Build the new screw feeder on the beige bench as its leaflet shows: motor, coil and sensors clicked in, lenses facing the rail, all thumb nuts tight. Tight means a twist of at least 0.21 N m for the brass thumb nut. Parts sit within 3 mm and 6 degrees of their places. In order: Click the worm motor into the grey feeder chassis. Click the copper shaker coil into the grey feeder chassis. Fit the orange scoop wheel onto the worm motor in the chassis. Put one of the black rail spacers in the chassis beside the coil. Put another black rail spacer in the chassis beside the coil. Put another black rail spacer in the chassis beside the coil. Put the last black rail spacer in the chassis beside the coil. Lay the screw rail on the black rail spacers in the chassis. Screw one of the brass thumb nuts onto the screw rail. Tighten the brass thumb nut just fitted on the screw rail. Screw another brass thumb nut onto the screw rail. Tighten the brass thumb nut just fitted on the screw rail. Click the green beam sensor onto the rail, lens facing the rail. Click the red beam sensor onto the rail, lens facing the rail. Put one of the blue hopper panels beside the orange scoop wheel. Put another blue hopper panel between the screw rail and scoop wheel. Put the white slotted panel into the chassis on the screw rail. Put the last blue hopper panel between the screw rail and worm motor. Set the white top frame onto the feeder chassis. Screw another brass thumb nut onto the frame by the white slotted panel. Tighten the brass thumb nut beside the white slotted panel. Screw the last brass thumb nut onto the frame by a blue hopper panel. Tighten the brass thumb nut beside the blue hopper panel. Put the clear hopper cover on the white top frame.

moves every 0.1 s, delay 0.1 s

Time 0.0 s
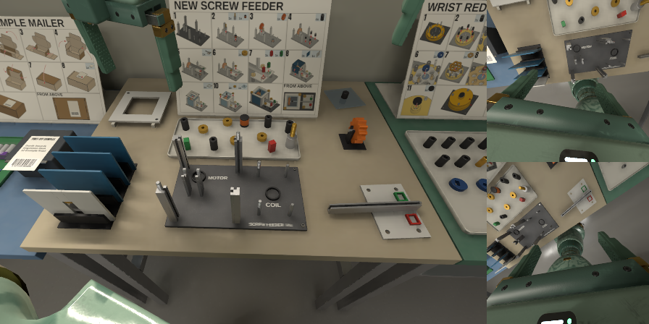C550 R557528311499600500591501459110e596489252 L466548332500600500591500458110e399510313

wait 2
R500501500e501498500 L500501500e500498500
Re502496500 Le499496500
Re503494500 Le498493499
Re503493500 Le498492499
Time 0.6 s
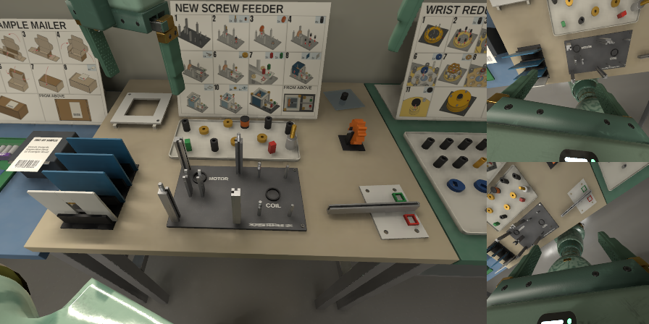C550 R557531313499600500591501459110e597491253 L467552334500600500591500458110e399512314

Re503491500 Le498490499
Re503490499 Le498489499
R500500499e503490499 Le498488499
Re503491499 Le498489499
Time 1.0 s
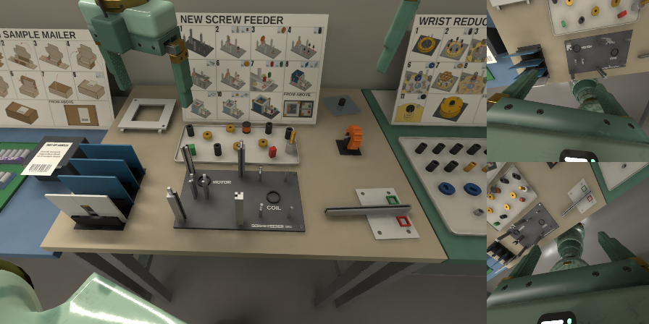C550 R559540316499600500591501459110e599495256 L468560337500600500591500458110e400516317

Re502491500 Le498490499
R500499500e501492500 Le499491499
Re501493499 L499499500e499493499
R500499499 Le499496499
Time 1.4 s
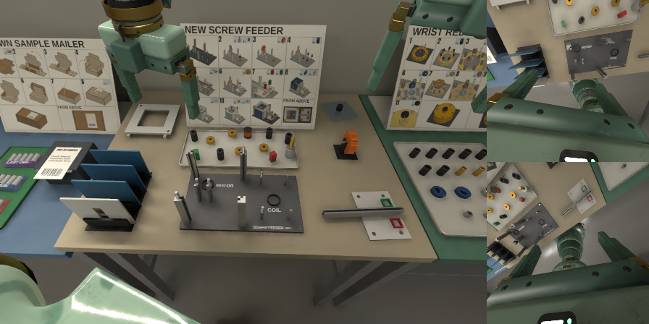C550 R560546318499600500591500458110e601499259 L469567339500600499591500458110e400518319

hold
L500499499
hold
hold
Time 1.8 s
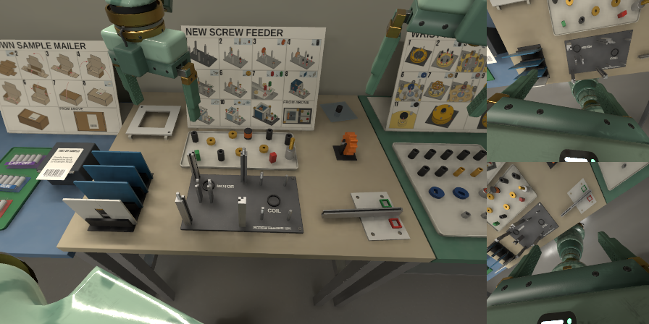C550 R560547318499600500591500458110e601499259 L469567339500600500591500458110e400519319

hold
B501502503
B505510513
B509521527
B514533541
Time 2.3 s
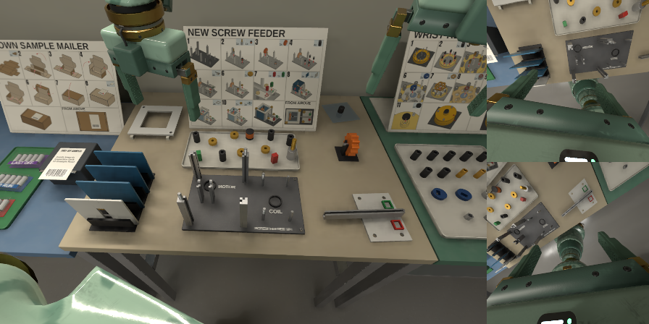C550 R560547318499600501591501458110e598499262 L469567339500600500591500458110e396519320

B518542553
B520548560
B520551564
B520550563
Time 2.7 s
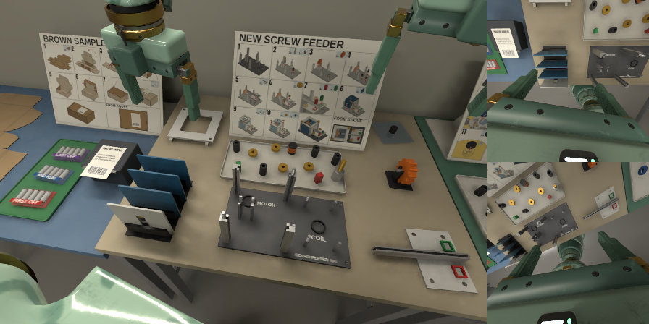C550 R560547318499600500591501458110e601499258 L469567339500600500591500458110e400519319

B519546558
B517539549
B513529537
R502499497 B508517522
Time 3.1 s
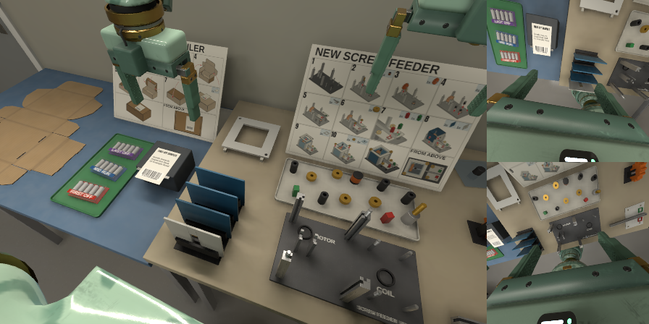C550 R560547318500600500591500458110e600499260 L469567339500600499591499458110e399519318

hold
hold
hold
hold
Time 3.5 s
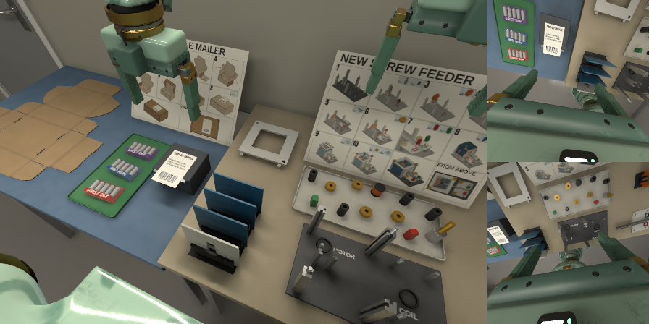C550 R560547318499600500591501458110e601499259 L469567339500600500591500458110e400519319

hold
hold
hold
R509506497500502500491
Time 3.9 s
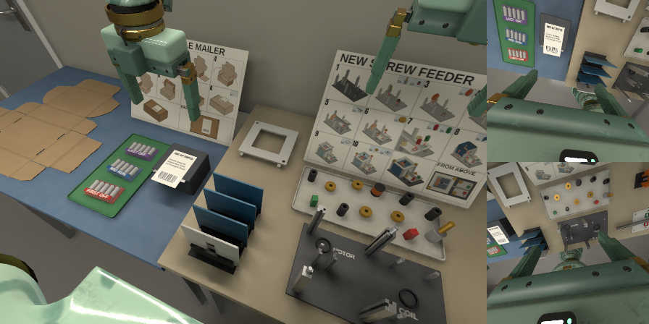C550 R560547318499600500591501458110e601499259 L469567339500600500591500458110e400519319

R517513496500504500473
R529522493500508500500
R539528490500513500479
R546533489500517500500
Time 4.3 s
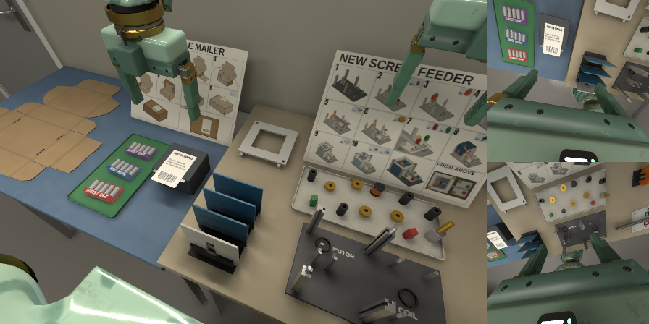C550 R569554316500600500587500451069e610504254 L469567339500600500591500458110e400519319

R548536488500519500479
R548537488500521500500
R548537488500522500485
R546540489500522500500
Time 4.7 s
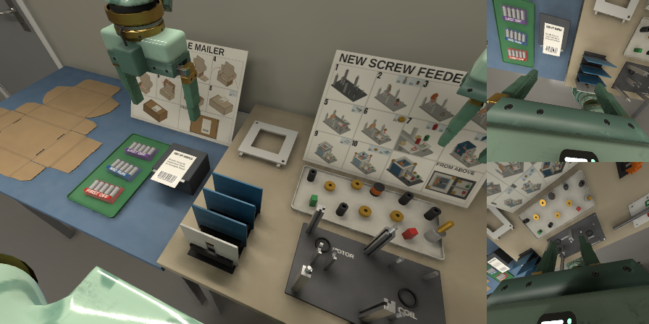C550 R589569311499600500570501428028e621514244 L469567339500600500591500458110e400519319

R542544490500522499500
R536548491500520499500
R529552493500517499500
R521553495500512500500
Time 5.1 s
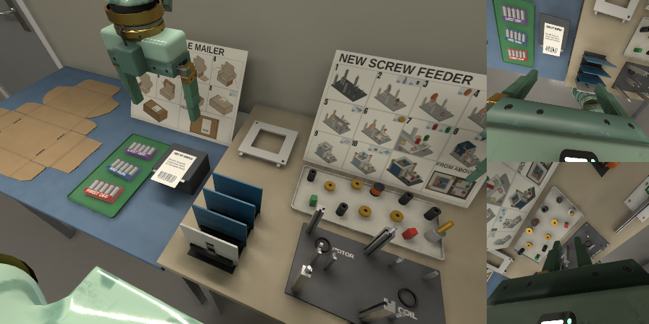C550 R605588307499600500545500411026e627525238 L469567339500600500591500458110e400519319

R513551496500507500500
R506541498501503500500
R502529499
R500515500
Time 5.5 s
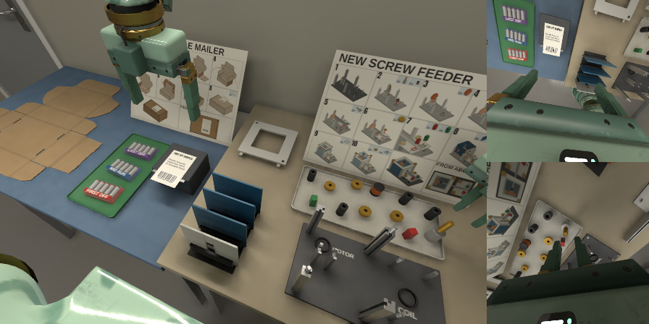C550 R610608306499600500536500407026e629534238 L469567339500600500591500458110e400519319

hold
hold
hold
hold
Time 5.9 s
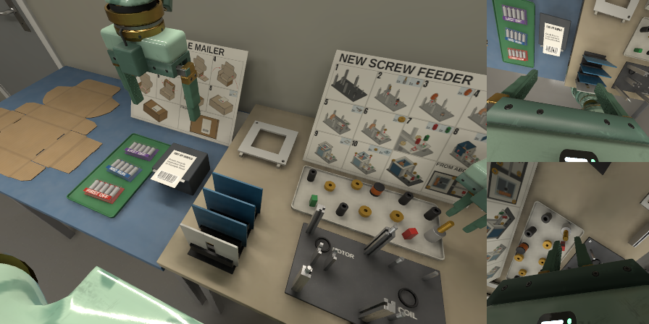C550 R610610306499600501536501407026e629535238 L469567339500600500591500458110e400519319

hold
R499499500
hold
hold
R500499499
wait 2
R500502501
R501505503
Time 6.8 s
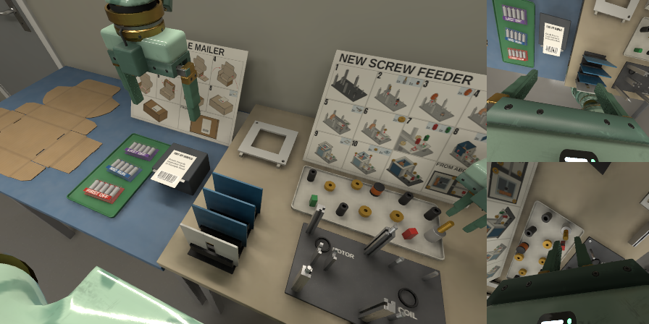C550 R610610306499600501536501407026e629535238 L469567339500600500591500458110e400519319

R501512503
R500519501
R500523499
R500523499
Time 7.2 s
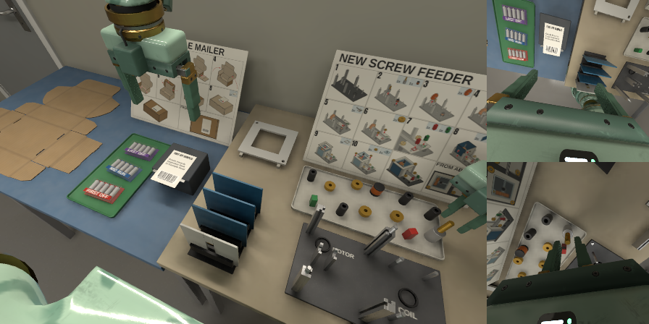C550 R611616307499600500536501407026e628538240 L469567339500600500591500458110e400519319

R500519499
R500513500
R500506500
hold
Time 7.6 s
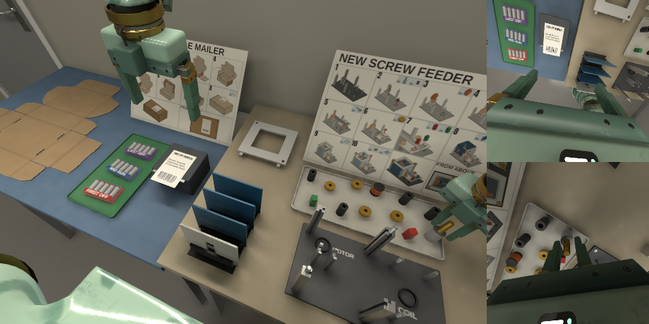C550 R611623306499600500536501407026e628541241 L469567339500600500591500458110e400519319

hold
R499500499500500499474
hold
R500500500500500500500
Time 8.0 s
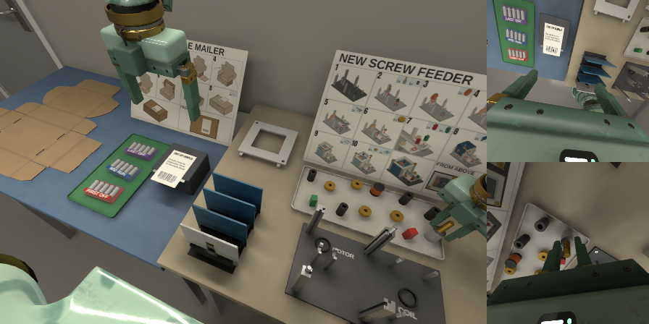C550 R610624307500600501536500407011e627542241 L469567339500600500591500458110e400519319

R500499500
hold
hold
R500489500
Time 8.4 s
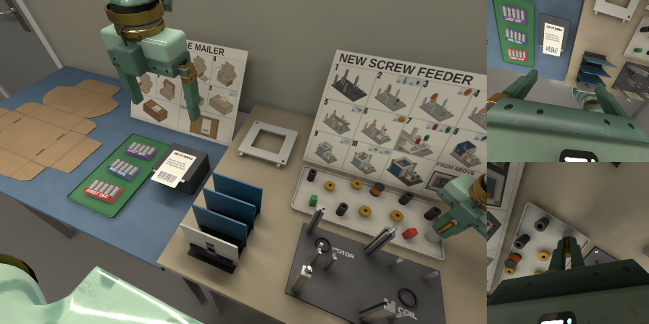C550 R611624307500600500536500407011e627542241 L469567339500600500591500458110e400519319

R500477500
R497462499
R492451499
R482446498499498500500
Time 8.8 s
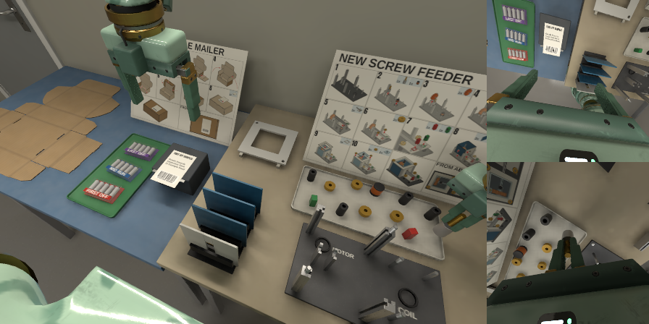C550 R609610306500600501536501407011e628535239 L469567339500600500591500458110e400519319

R470448497499496500500
R457457496499494500500
R449467496499494500500
R443477495500493500500
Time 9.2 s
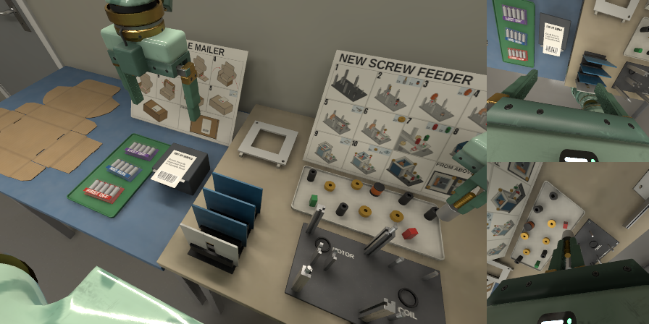C550 R593592306500600500543500410011e626525242 L469567339500600500591500458110e400519319

R439484495500493501500
R437488494500493501500
R437492494500493501500
R439502494500493500500
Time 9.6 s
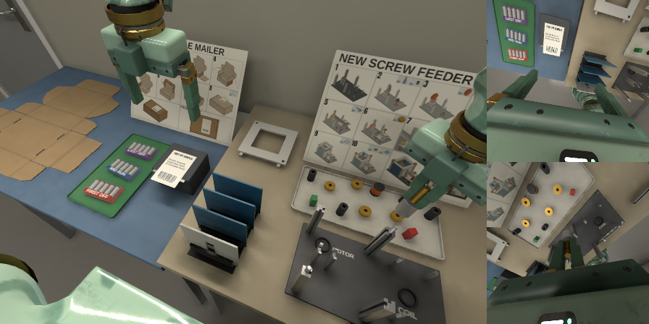C550 R568586304500600501552500414011e618522253 L469567339500600500591500458110e400519319

R442515495499494500500
R454533496500495501500
R468548497500496501500
R483555497
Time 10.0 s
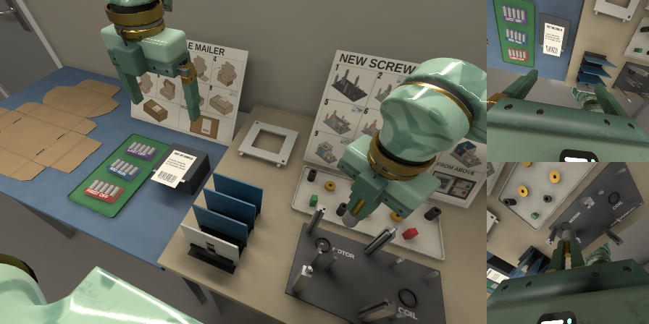C550 R549598303501600500558499419011e609528266 L469567339500600500591500458110e400519319

R493553499501499501500
R498543499
R499531499
R500517499
